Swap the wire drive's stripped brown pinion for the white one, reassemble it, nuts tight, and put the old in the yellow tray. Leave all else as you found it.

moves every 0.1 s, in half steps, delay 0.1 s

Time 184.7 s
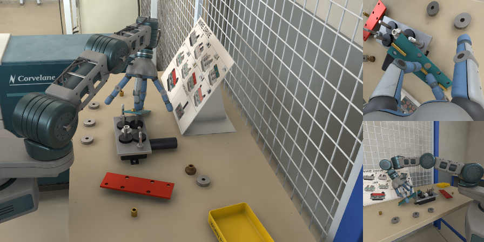C533 R469671543494587451511549586023t500480657i606500652m500522657r394500652e451610508

R504470500513500499500i504500498r507500503
R503466498520500498500
R501466497526500496500t500507497r501500500
R501466495528502497500r502500501
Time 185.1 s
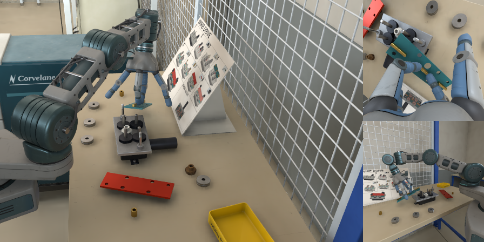C533 R470665543496592462511538592023t500480656i609500651m500522657r402500655e450605503

R501468495527500498500
R502468496527500498500
R501466497527500498500
R501464495528500497500
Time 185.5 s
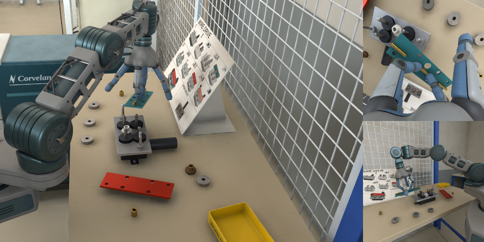C533 R470658543498598481512519597023t500480657i609500650m500522657r403500656e449599491

R501466486527498498500
R499466470522494498500
R496472454514488501500
R493486437507482500500
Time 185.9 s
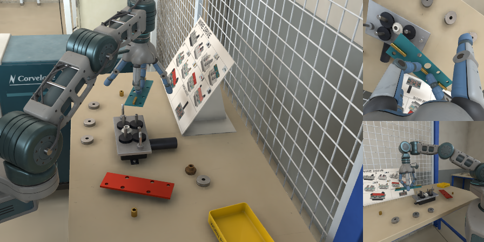C533 R470651539501600499509501600023t500480657i609500650m500522657r403500656e447596478

R492500428501480502500
R492504423498478501500
R492506423498478501500
R492506423499478503500
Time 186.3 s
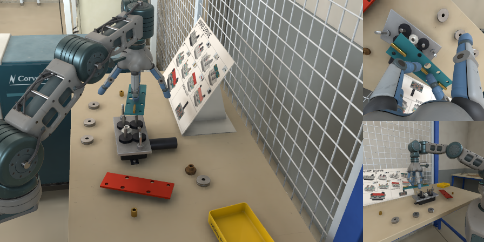C533 R469651524501600501494500600023t500480657i609500650m500522657r403500656e444595464

R493504430499480503500
R494506439497482502500
R495510456497486502500
R497514476
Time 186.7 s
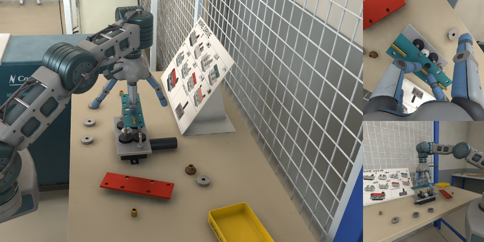C533 R467652512501600501482499598023t500480657i609500650m500522657r403500656e440596454

R499514491498498501500
R500508496
hold
hold
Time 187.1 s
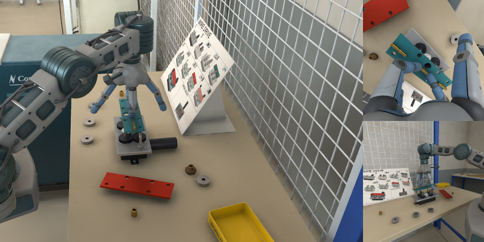C533 R467654509500600500479500598023t500480657i609500650m500522657r403500656e439598452

hold
hold
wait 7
R500506500
R503512501
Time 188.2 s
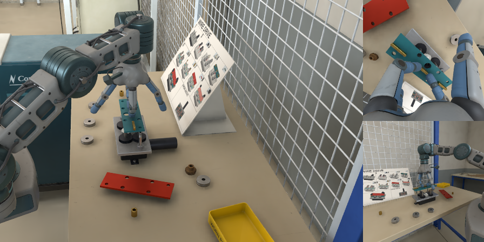C533 R467654509500600500479500598023t500480657i609500650m500522657r403500656e439598452

R503512501
R500510500
R499508498
R500508500
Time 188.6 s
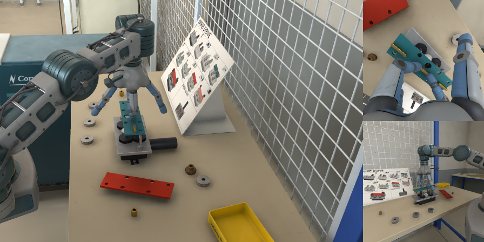C533 R467656509500600500479500598023t500480657i609500650m500522657r403500656e439600453

hold
hold
hold
R500506500
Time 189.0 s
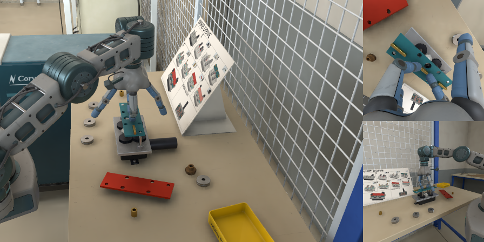C533 R467658509500600500479500598023t500480657i609500650m500522657r403500656e439601453

R500516500m500486493
R500522500
R500524500
R500524500
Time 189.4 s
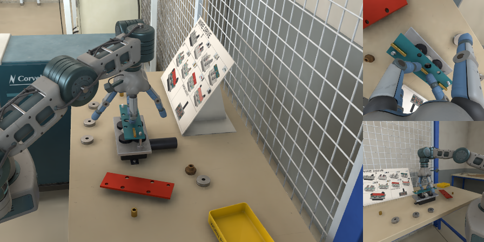C533 R467660509500600500479500598023t500480657i609500650m500521657r403500656e439604453

R500524500
R500522500
R500518500
R500512500
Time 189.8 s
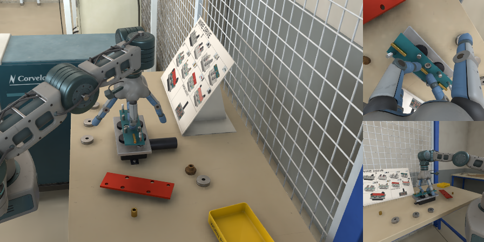C533 R467666509500600500479500598023t500480657i609500650m500521657r403500656e439609453

R500508500
hold
hold
R500502500t500505498m500490496
Rt500502499m500497499
